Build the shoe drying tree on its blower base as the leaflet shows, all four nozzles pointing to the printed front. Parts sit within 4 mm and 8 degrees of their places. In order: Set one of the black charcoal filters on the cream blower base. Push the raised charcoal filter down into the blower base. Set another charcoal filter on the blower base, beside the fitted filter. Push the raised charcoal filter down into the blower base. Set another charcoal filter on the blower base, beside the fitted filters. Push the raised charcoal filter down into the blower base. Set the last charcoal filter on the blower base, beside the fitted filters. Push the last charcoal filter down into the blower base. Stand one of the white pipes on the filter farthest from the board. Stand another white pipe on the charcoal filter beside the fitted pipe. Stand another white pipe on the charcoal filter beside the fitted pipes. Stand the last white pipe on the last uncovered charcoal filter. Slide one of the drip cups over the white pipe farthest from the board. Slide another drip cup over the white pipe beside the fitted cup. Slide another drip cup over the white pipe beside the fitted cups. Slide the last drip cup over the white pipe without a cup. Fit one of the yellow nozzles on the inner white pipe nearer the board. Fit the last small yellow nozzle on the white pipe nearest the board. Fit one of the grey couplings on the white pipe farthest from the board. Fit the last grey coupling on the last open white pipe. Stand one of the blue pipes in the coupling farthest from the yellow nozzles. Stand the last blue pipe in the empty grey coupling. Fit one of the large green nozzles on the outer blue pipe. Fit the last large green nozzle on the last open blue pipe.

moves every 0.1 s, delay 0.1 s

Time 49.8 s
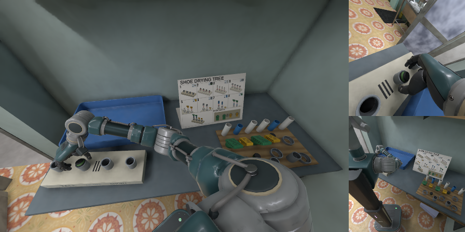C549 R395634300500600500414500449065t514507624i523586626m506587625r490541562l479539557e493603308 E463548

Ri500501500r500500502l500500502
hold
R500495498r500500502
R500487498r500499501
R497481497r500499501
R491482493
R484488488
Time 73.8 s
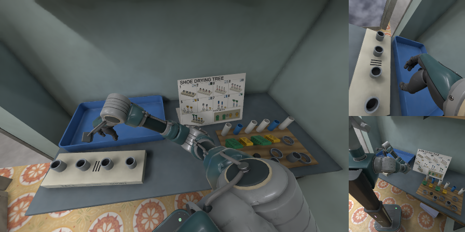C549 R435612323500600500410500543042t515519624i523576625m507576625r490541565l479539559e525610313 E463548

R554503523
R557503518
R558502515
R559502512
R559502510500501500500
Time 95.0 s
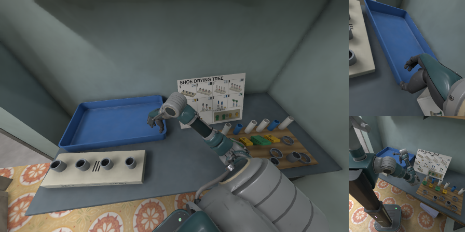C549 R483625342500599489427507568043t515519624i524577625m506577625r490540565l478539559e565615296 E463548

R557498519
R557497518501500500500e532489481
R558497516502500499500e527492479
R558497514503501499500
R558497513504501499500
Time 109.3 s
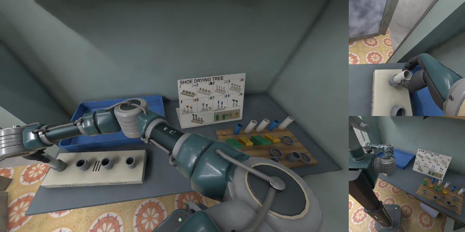C549 R366622301498600500414499551022t515526624i525563625m507565625r490543556l478542551e468569308 E463548

R500511499
R501507499
R501504499
R501503499
hold
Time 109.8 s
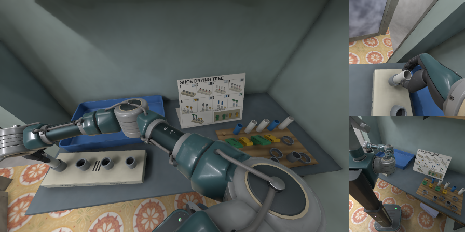C549 R366622301499600500414499551023t515526624i525562625m507564625r490543556l478542551e468569308 E463548

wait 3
Rt502517495i498492498m499491497
Rt500499500i500499500m500499500
Ri500501500m500501500
Rt500499500i500502500m500502500
Rt500499500i500502500m500502500
Rt500498500i500502500m500503500
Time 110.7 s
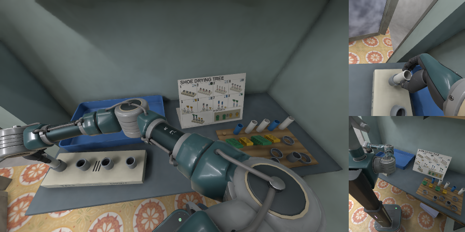C549 R367623300499600500414499551027t515523624i525564625m507566625r490543556l478542551e469569308 E463548

Rt500493500i500509500m500508500r500498504l500499503
Rt500492500i499512500m500510500r500499503
Rt500495500m499508500r500498507l501498506
Rr500499504l500499503
Rr500500504
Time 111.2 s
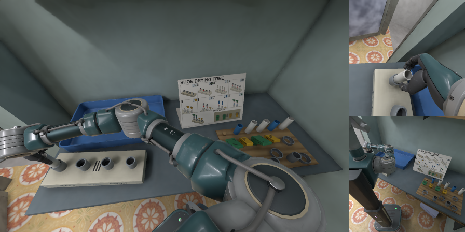C549 R367623300499600500414499551045t515516624i524576625m507576625r490542560l478540554e469569308 E463548

Rr500500502l500500502
Rr500500502
Rr500500502
Rr500500502l500500502
Rr500499501
R501494499r500499501
R501483499
R504471500e502484506
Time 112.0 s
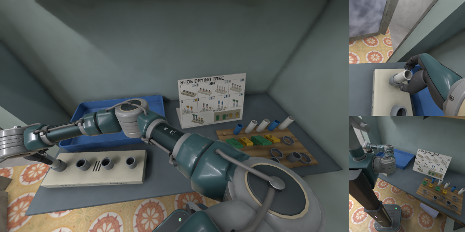C549 R367622300499600500414499551047t515516624i524578625m506578625r490540566l478540559e469568309 E463548

R510464503e508480512
R521463508e517482520
R532467513499501501500e527487527
R539472517498501501500e535491530
R543477518497501502500e540495530
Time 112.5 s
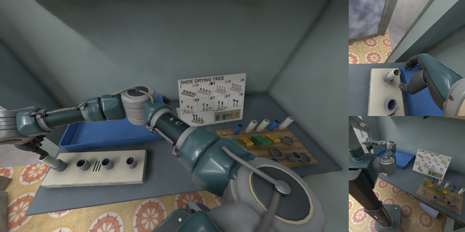C549 R374606303498600500414499551047t515516624i524578625m506578625r490540566l478540559e475561316 E463548

R542481517e541495527
R540485516
R533486513499500500500
R528489510
R520492507
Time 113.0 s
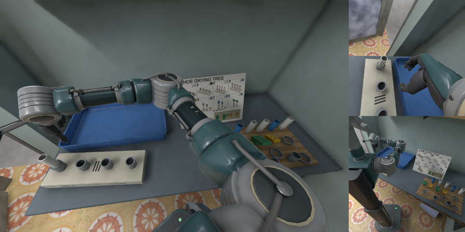C549 R395596312495600496415498552047t515516624i524578625m506578625r490540566l478540559e496558330 E463548

R510496503
hold
hold
hold
hold
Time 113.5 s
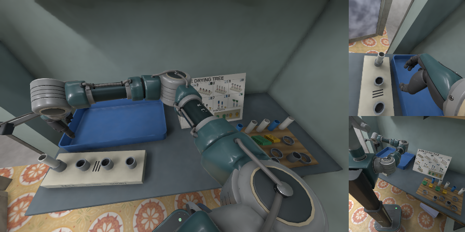C549 R399595314496600496415499552047t515516624i524578625m506578625r490540566l478540559e499558331 E463548

hold
R499500498
hold
hold
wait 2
Re497516497
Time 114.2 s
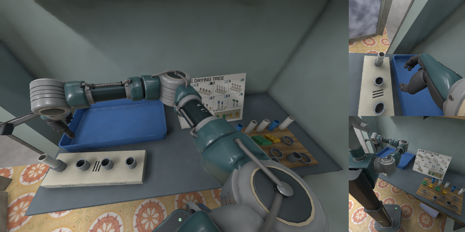C549 R398595314496600496415499552047t515516624i524578625m506578625r490540566l478540559e499558331 E463548

Re494533493
R500500498e492543489
R499499499e491543486
R500499499e490542483
Re488540480
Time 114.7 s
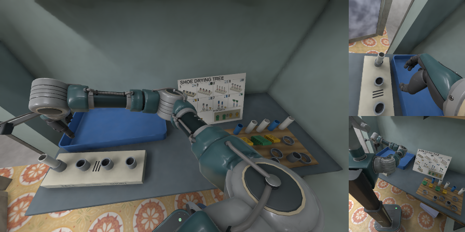C549 R398595314496600496415499552047t515516624i524578625m506578625r490540566l478540559e495577325 E463548

Re487538477
Re485536474
R499499499e484534471
R500500499e486527473
R500500499e492515484
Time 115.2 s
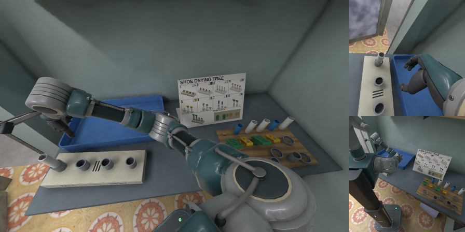C549 R398595314496600496414499552047t515516624i524578625m506578625r490540566l478540559e488594312 E463548

hold
hold
hold
hold
R514501504e517499512
R530504510500500501500e536496525
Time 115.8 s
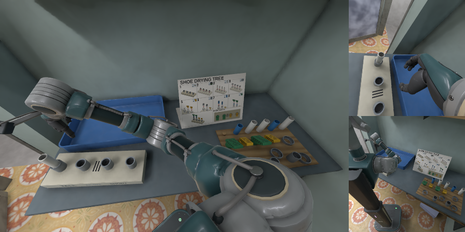C549 R399595314496600496414499552047t515516624i524578625m506578625r490540566l478540559e487595311 E463548

R546506516e552498529
R554507517499499501500
R557507516
R557508515499499501500
R556508515499498501500
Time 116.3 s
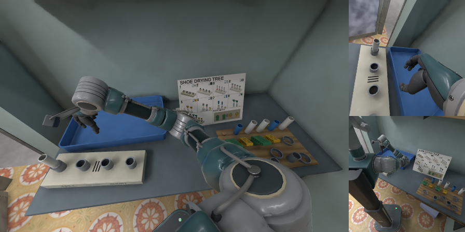C549 R423598322494600496414497551047t515516624i524578625m506578625r490540566l478540559e516598321 E463548

R557508515498498501500
R558507514498498501500
R558507513498498501500
R558507513498498501500
R558507513498498502500
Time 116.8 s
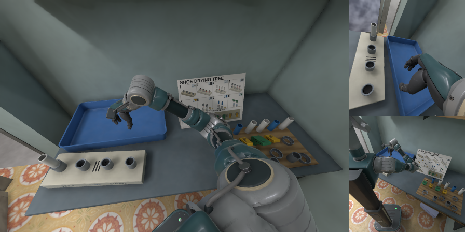C549 R449602329492599493413497548047t515516624i524578625m506578625r490540566l478540559e542601320 E463548

R558508513
R558508513499499501500e567485474
R558508512499499501500e562484469
R558507512e557482466
R559507512e549486462
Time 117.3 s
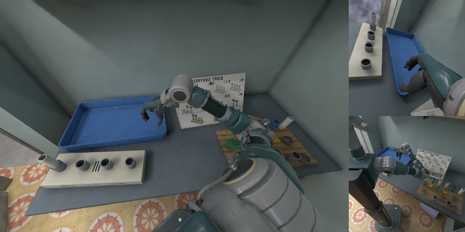C549 R478605335489599490411495546047t515516624i524578625m506578625r490540566l478540559e575595309 E463548

R559507512e536498460
R559508511e524511458
R559508511500501499500
R559508511501502498500
R559508510501502498500
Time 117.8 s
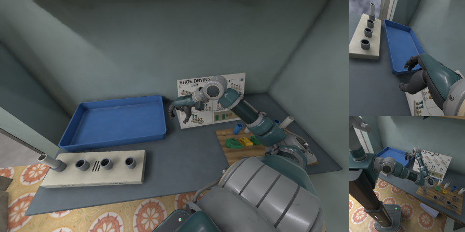C549 R506608342489599490411495545047t515516624i524578625m506578625r490540566l478540559e592595290 E463548

R559508510501502497500
R560509510501502497500
R559509509502503497500
R559509509502503497500
R559508509502503496500
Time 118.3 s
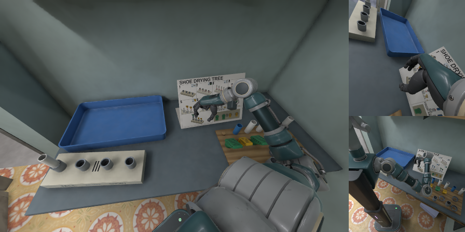C549 R539612348492599494413496548047t515516624i524578625m506578625r490540566l478540559e595600274 E463548

R559508509502503496500
R558508508502503496500e508493489
R558509508502503497500e509491492
R558508508502502497500
R558508508502502497500
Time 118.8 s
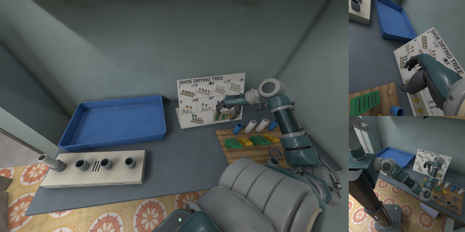C549 R565615353496600498414498552047t515516624i524578625m506578625r490540566l478540559e598598269 E463548

R558507507501502497500
R557507505501502498500
R555506504
R552506503
R543509503
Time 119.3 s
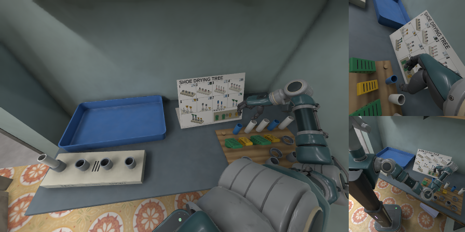C549 R595619357498600500416499554047t515516624i524578625m506578625r490540566l478540559e600595271 E463548

R533513502
R519517501
R508517500
R501512499
hold
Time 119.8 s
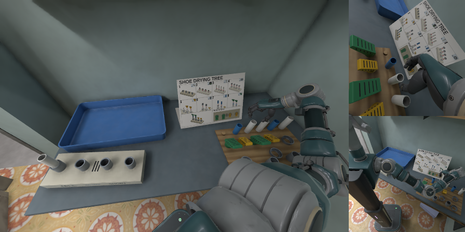C549 R610626358499600500416499554047t515516624i524578625m506578625r490540566l478540559e600592274 E463548

R499500499500500499500
hold
hold
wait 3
R497499500
hold
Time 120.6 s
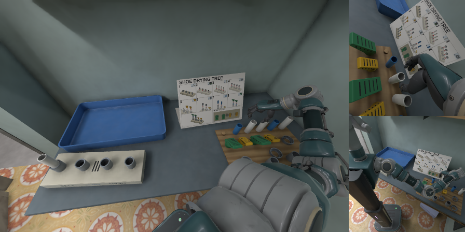C549 R610627358500600500416500554047t515516624i524578625m506578625r490540566l478540559e600592274 E463548

hold
hold
R498509498
R497519497
R497522497
R498518498
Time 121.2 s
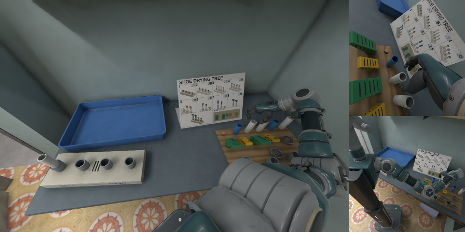C549 R609632358499600500416500554047t515516624i524578625m506578625r490540566l478540559e599594273 E463548

R498510499e499500501
Re500498501
hold
hold
hold
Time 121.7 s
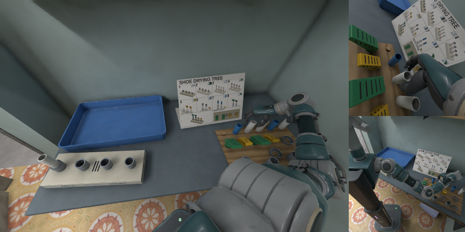C549 R609635358500600500416500554047t515516624i524578625m506578625r490540566l478540559e599595273 E463548

R501500499t500505500i500495500m500495500
R502500499
Ri500495500m500495500
Rt500504500i500495500m500495500
Ri500495500m500495500
Rt500504500i500495500m500495500
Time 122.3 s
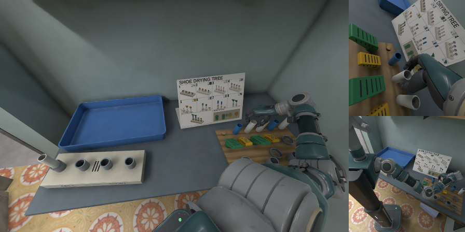C549 R610636358499600500416500554034t515521624i524570625m506571625r490540566l478540559e599594273 E463548

Rt500504500i500495500m500495500
Rt500504500i500495500m500495500
Rt500499500i500495500m500501500
Ri499495500m500501500
Rt500505499i499499499m500497499
